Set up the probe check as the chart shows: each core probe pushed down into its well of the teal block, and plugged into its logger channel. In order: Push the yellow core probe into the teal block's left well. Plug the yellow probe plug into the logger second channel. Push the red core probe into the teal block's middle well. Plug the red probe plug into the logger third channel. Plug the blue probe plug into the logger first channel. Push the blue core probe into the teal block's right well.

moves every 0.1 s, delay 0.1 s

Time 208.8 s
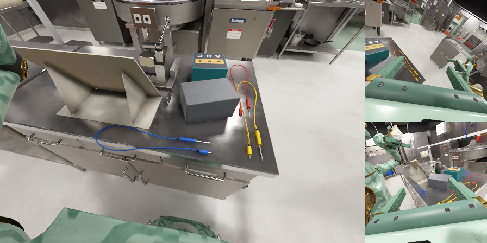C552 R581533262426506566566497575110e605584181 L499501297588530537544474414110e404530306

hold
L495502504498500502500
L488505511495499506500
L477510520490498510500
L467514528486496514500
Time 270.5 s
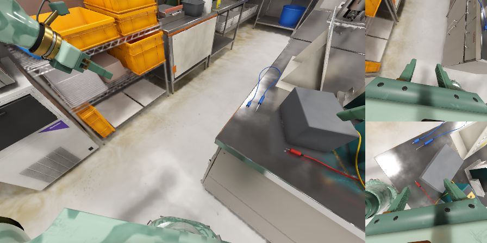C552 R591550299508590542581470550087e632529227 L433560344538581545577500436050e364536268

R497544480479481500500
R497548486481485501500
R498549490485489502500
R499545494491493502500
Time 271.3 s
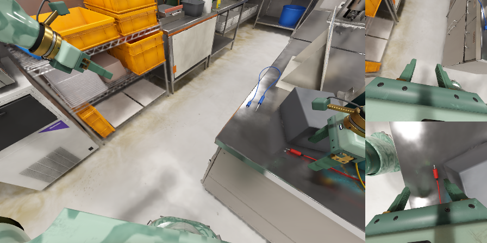C552 R589590288499600501551500586087e632538228 L433560344537581546577500436050e364536268

R500514500
R500507500
hold
hold
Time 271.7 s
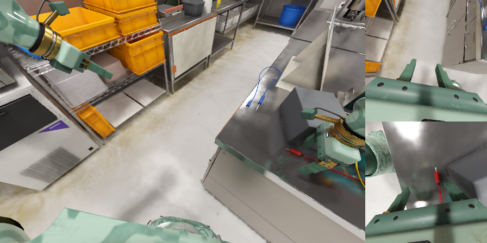C552 R589597288499600501551500586087e632540228 L433560344537581545577500436050e364536268

R500499499
R500500499
R500502499
R501504499500499500500
R501505499
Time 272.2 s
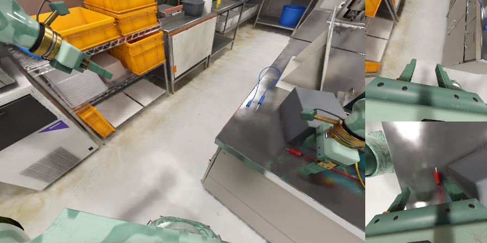C552 R589598288499600501551500586087e632540228 L433560344537581545577500436050e364536268

R501505499500499500500
R500505500500499500500
R500505500500499500500
R500505499500499500500
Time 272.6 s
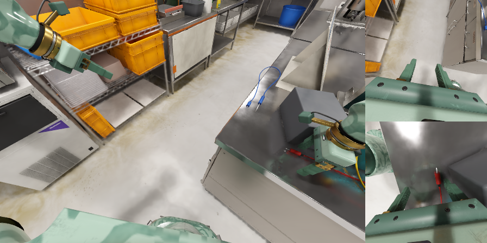C552 R589601288499600501549500587087e632540228 L433560344537581545577500436050e364536268

R500505500500499500500
R499505501
R498504501
R498504500
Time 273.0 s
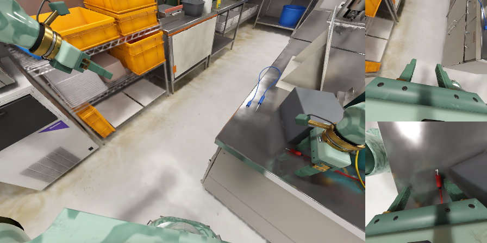C552 R589603288498600501548500588087e632541228 L433560344537581545577500436050e364536268

R498505500
R499505500
R500505500
R500505500
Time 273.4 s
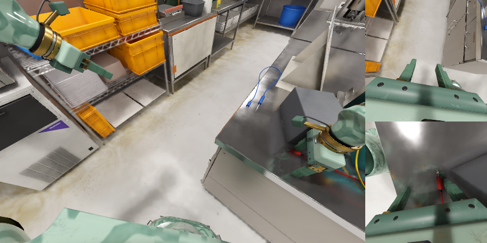C552 R589605288499600501548500588087e632542229 L433560344537581545577500436050e364536268

R499505500
R500500500
hold
hold
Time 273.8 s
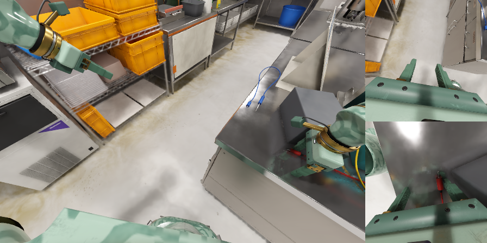C552 R589606288499600501548500588087e632542229 L433560344537581546577500436050e364537268

R499500499
hold
hold
R499500499500500500460
R499500500500500500460
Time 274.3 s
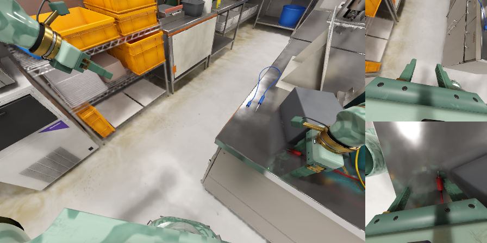C552 R589606288499600501548500588084e632542229 L433560344537581546577500436050e364536268

R500500500500500500460
R500500500500500500460
R500500499500500500471
hold
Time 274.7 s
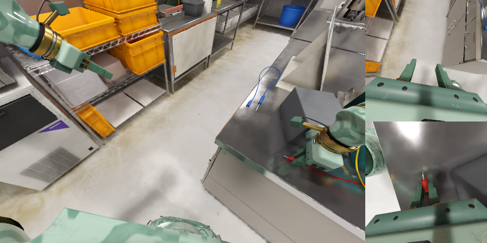C552 R588606288499600501548500588013e632542229 L433560344537581546577500436050e364536268

hold
hold
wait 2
R500499500
R500494500
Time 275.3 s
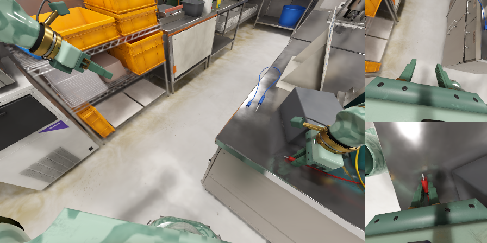C552 R588606288499600501548500588013e632542229 L433560344537581545577500436050e364536268

R500487500
R500479499
R500472499
R501465500
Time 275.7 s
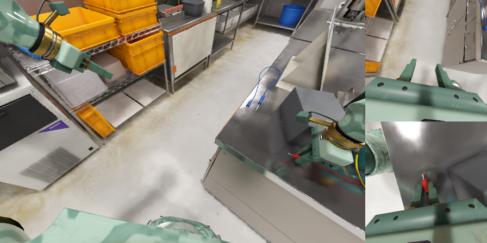C552 R588600288499600501548500588013e632541229 L433560344537581545577500436050e364536268

R501459500
R501452500
R501447500499499500500
R503444502
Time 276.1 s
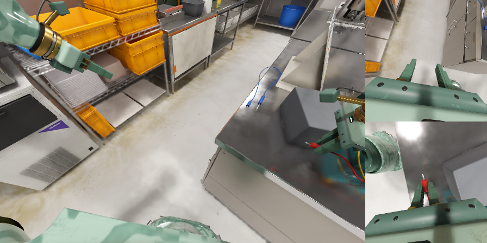C552 R589579288499600501548500588013e632536229 L433560344537581546577500436050e364536268

R507443505500499500500
R512444509500498500500
R516446512500498500500
R522451517500497500500e492470510
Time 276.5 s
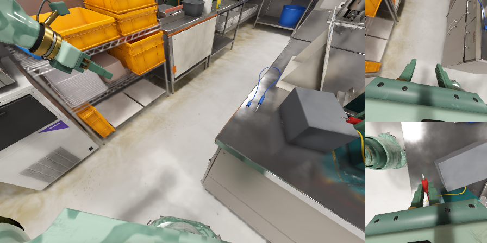C552 R593554291498600501546500589013e631528233 L433560344537581546577500436050e364537268

R528456522500496500500e490463508
R535463526500496499500e488463509
R541470530500497499500e486467511
R544478533501496499500e485474516
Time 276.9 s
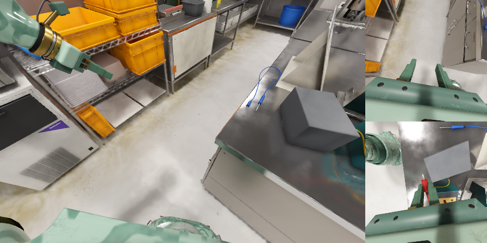C552 R606536301497600500541501591013e627513237 L433560344537581546577500436050e364537268

R546487534501496499500e483481523
R547498534501496499500
R546509534501496498500
R542521531501496498500
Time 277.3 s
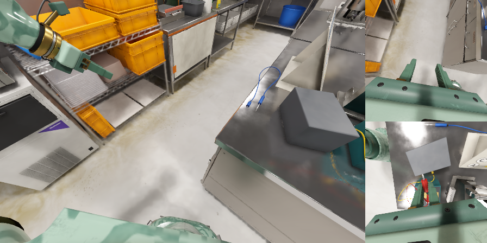C552 R626532316496600500535501593013e619504247 L433560344537581546577500437050e364536268

R536532526501496498500
R528544519501497499500
R519551513501498499500
R512553507
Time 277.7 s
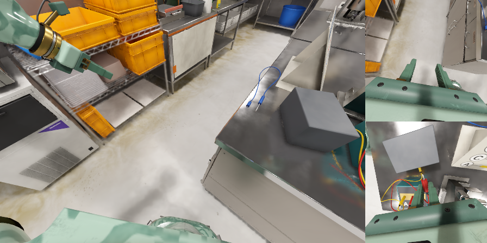C552 R639545325497600500531501595013e613510261 L433560344537581546577500436050e364536268

R506552503500499499500
R503545501
R501537500
R501526499
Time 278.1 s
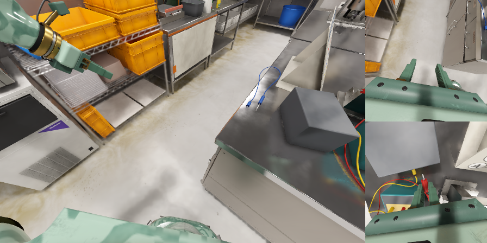C552 R642569328498600500529501596013e617521261 L433560344537581545577500436050e364536268

R500516499
R500508499
hold
hold
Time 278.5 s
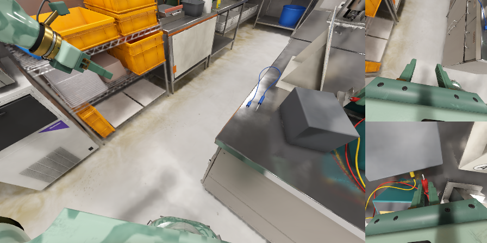C552 R642575328498600500529500596013e619526259 L433560344537581545577500436050e364536268

hold
R500503499
R500508499
R500514499
R500518499
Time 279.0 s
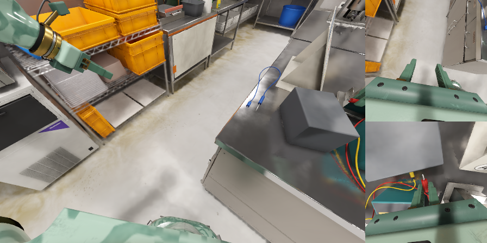C552 R642577328498600500529500596013e619527259 L433560344537581545577500436050e364537268

R500520499501500499500
R499522500
R500522500
R500522500
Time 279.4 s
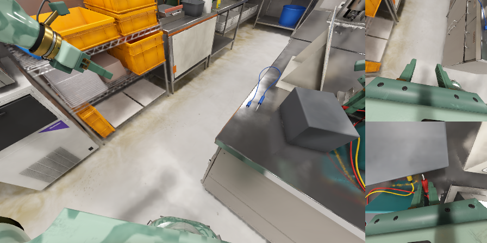C552 R642586328499600501529500596013e621531258 L433560344537581545577500436050e364536268

R500519500
R500516499
R500511499
R500506499
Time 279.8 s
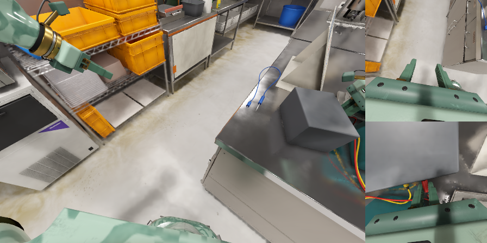C552 R642594328499600501529500596013e621535258 L433560344537581545577500436050e364536268

hold
R500500500
R500500500
hold
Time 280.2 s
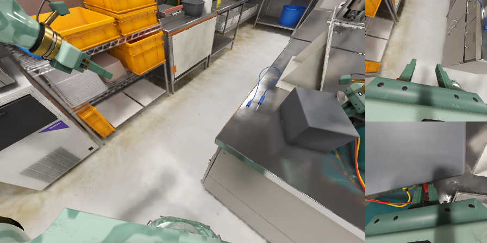C552 R642597328499600501529499596013e621536258 L433560344537581546577500436050e364536268

hold
R497499500
R495499500499500501500
R494499501
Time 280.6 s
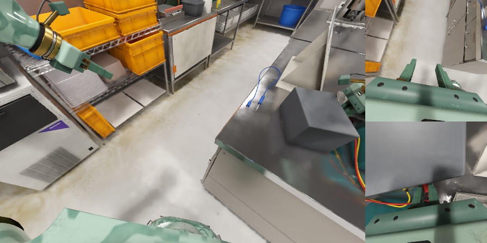C552 R641597328499600501529499596013e621536258 L433560344537581545577500436050e364536268

R494499501
R489499503
R481500504
R483500504
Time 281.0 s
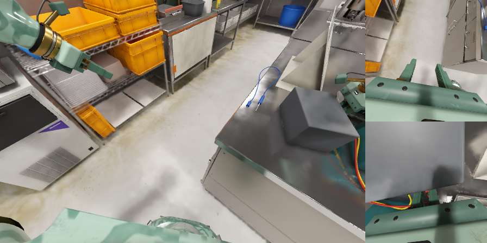C552 R639597329498600500530500596013e620536259 L433560344537581545577500436050e364536268

R487500502
R493500500
R495500500500499502500
R496500500
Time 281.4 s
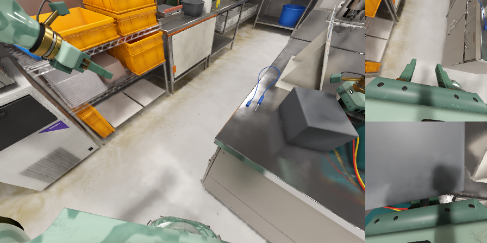C552 R636597329499600500529500596013e620536259 L433560344537581545577500436050e364536268

hold
hold
R499499500500500500500
hold
hold
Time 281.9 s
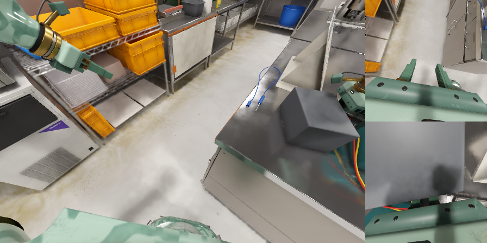C552 R637597329499600500529500596013e620536259 L433560344537581546577500436050e364536268

hold
R500499500500500500500
hold
hold
hold
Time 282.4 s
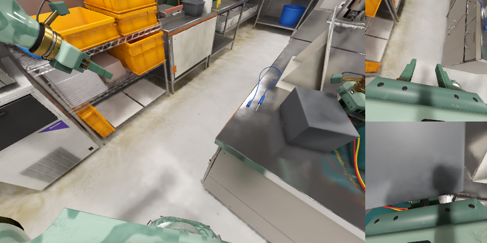C552 R637597329500600500529500596013e620536259 L433560344537581545577500436050e364536268

hold
R500499499500500500513
hold
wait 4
R499498500
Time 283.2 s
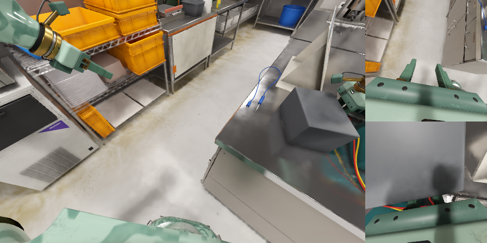C552 R637597329500600500529500596026e620536259 L433560344537581546577500436050e364536268

R497493500501500501500
R496484500501500502500
R498474500
R500464499
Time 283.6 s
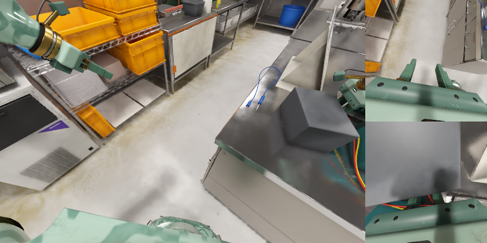C552 R636595329499600500529500596026e620534258 L433560344537581545577500436050e364536268

R500456499500499500500
R500449500500498500500
R498445501499497500500
R492444503499493500500
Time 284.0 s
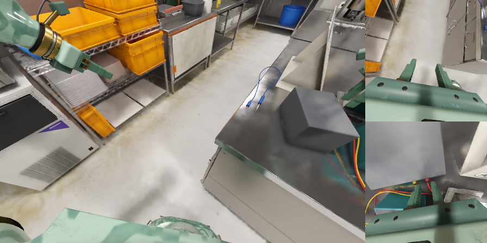C552 R636575329498600501528500596026e619525258 L433560344537581546577500436050e364537268

R485447506500489500500
R475453509500485500500
R464463514500480500500
R455473518500477500500
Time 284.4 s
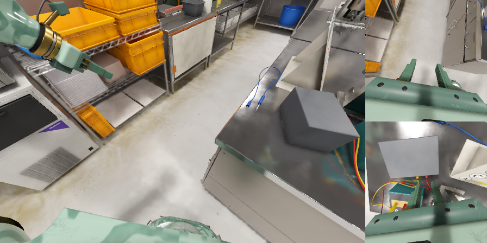C552 R632554331498600501515500599026e612513263 L433560344537581546577500436050e364537268

R450484520500477500500
R447492520500476500500
R446499521501475500500
R446505521501476500500
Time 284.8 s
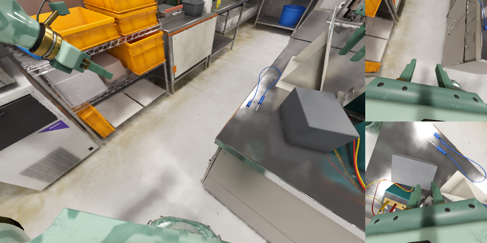C552 R611544339498600500481500598026e602507271 L433560344537581545577500436050e364536268

R447512520500476501500
R450519519500477501500
R455527518501479501500
R462535515501481501500
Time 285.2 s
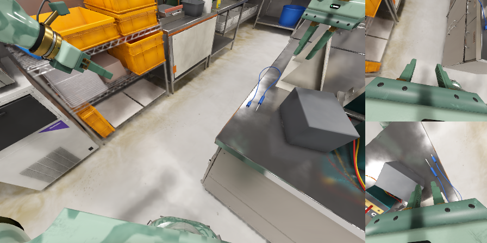C552 R585549350498600498442500582026e591509280 L433560344537581545577500436050e364536268

R472544511501484500500
R481549507501487500500
R489550504501491501500
R495549502500495501500e505532503
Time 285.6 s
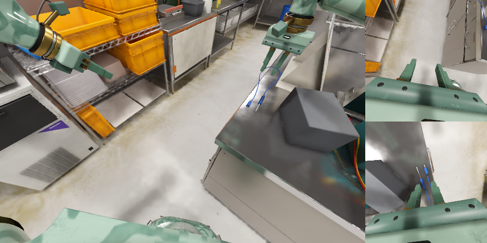C552 R571567355498600498423500564026e587519285 L433560344537581545577500436050e364536268

R499544500500498500500
R500538500
R500532499501500500500
R500526499
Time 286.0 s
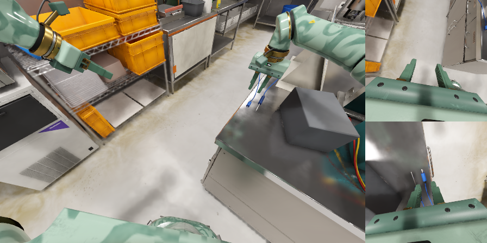C552 R569586356498600498420500560026e588531286 L433560344537581545577500436050e364536268

R500518499
R500511500
hold
hold
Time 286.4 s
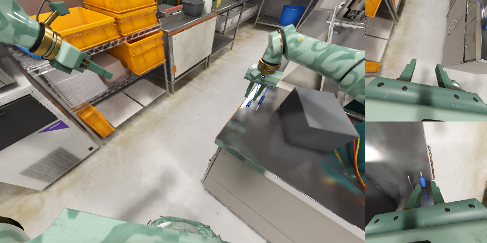C552 R569596356498600498420499560026e588536286 L433560344537581545577500436050e364536268

R500499499
hold
hold
R500500500500500500506
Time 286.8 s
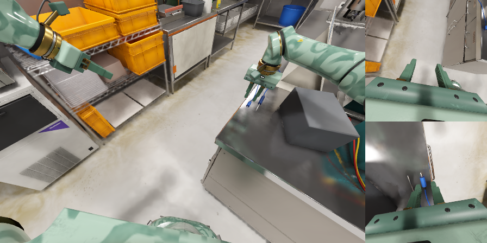C552 R569597356498600499420499560026e589536286 L433560344537581545577500436050e364536268

R501502500500501500500
R503504499
R503504499
R503504499500501500500
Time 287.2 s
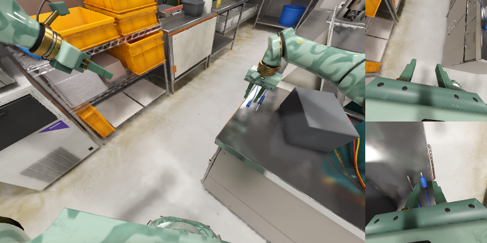C552 R570598356498600499420499561032e589536286 L433560344537581545577500436050e364536268

R503504499
R503504500500501499500
R503505500
R503505499500501500500
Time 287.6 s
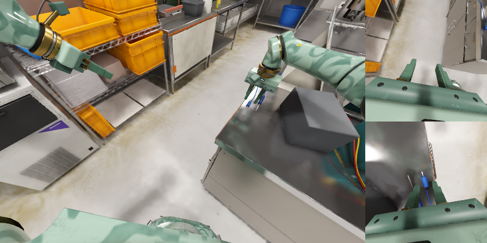C552 R571600356499600499421500562032e589537286 L433560344537581545577500436050e364536268

R502504499
R500504499
R499504498
R499504498
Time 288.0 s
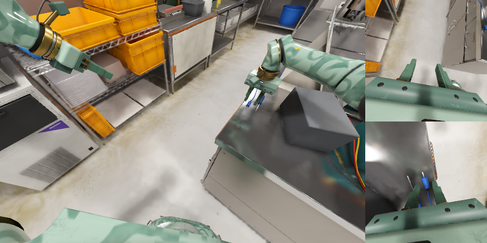C552 R572603355498600498422500562032e589539286 L433560344537581545577500436050e364536268

R499505498
R499505498
R499505498
R500505499
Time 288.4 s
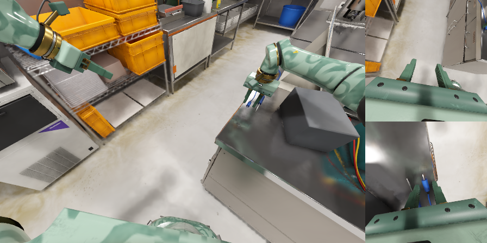C552 R571605355498600498422500562032e590540286 L433560344537581545577500436050e364536268

R500505499
R500499500
hold
hold
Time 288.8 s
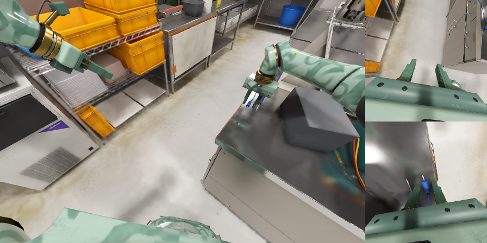C552 R571606355499600498422500562032e589540286 L433560344537581545577500436050e364536268

hold
hold
hold
R500500499500500500468
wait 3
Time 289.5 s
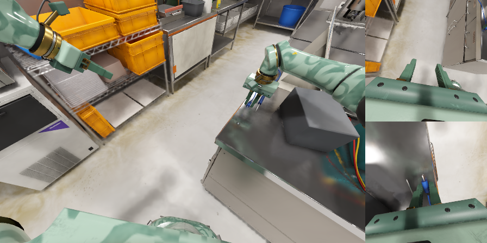C552 R571606355498600498422500562013e590540286 L433560344537581546577500436050e364536268

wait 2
R500499500
R500494500
R500488500
R500480499
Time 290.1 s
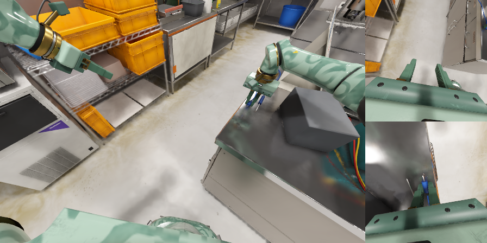C552 R571604355498600499422500562013e590540286 L433560344537581545577500436050e364536268

R501473498500501500500
R504467495500503500500
R508463492500505500500
R516459487500508500500
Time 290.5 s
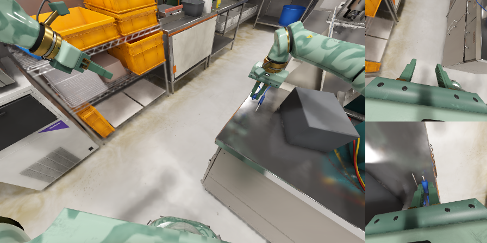C552 R573591353499600499424500565013e592533284 L433560344538581545577500436050e364536268

R523457481499512500500
R529458476499516500500
R533460472499518500500
R537464469499519500500
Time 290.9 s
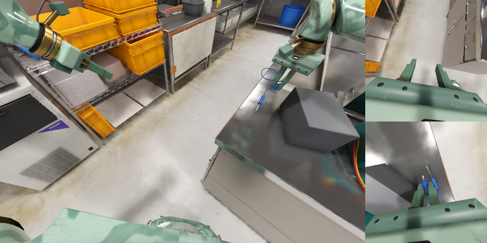C552 R582575346499600500436499577013e602523277 L433560344538581545577500436050e364536268

R539468468499521500500
R541473467499522500500
R543478465499523500500
R545486464499524500500
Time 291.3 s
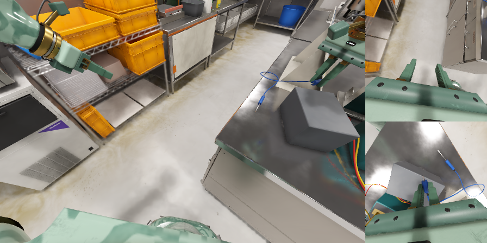C552 R601560331498600500467499594013e615517262 L433560344538581545577500436050e364536268

R546493464499525499500
R545501464499525499500
R544509464499524500500
R540517468500521500500
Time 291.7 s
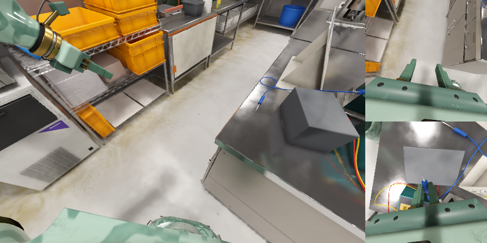C552 R618558317498600500499500600013e625517246 L433560344538581545577500436050e364536268

R534524473500518499500
R523527482499513499500
R513527490499507500500
R506522495500503500500
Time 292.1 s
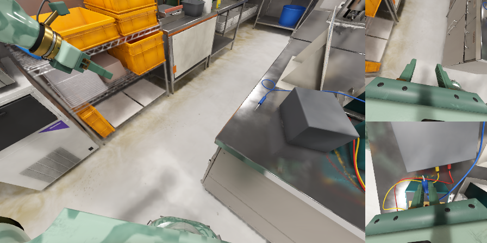C552 R634569305499600500527500596013e630524234 L433560344538581546577500436050e364537268

R502515497
R501507499
hold
hold
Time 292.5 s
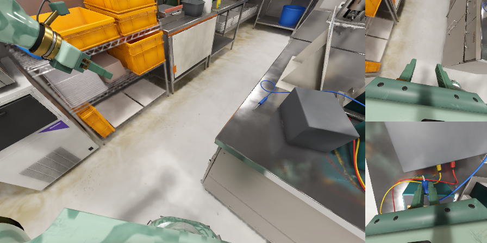C552 R635575304498600501529500596013e631527232 L433560344537581546577500436050e364536268

hold
R499503500
R498508501
R498514502
R499518502
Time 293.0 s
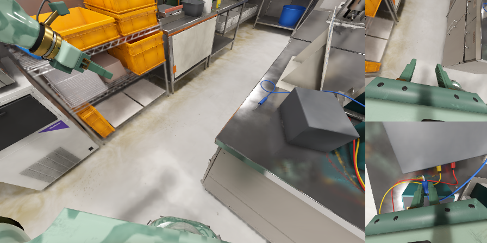C552 R634577305499600501529500596013e631528232 L433560344537581546577500436050e364536268

R499521501
R500523500
R500523499
R500522499
